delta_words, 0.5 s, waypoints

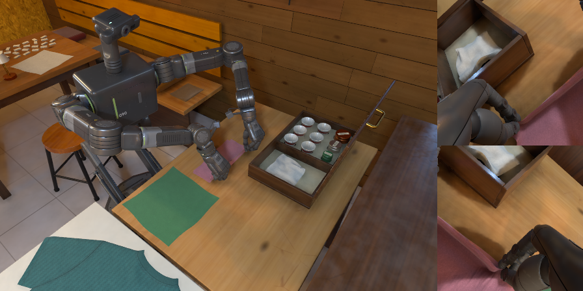R -22 874 804, -16 97 21, 83 24 -49, 0, tips 14 37 124, 24 48 125, 4 49 124, -10 43 56, -22 42 51. L 105 874 958, -23 97 11, -65 -24 72, 0, tips 15 -40 124, 22 -49 125, 8 -50 124, -10 -43 56, -22 -41 51. Base. Camera 899, -2 67 75, 100 2 0

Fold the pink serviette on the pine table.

R down 2 near 5 tipaway 0t502497499i501516502m502513501r500498505l501499503 L right 4 down 2 away 2 tipaway 0t501505499i502488501m499487500r500502506l501501503 B500500500
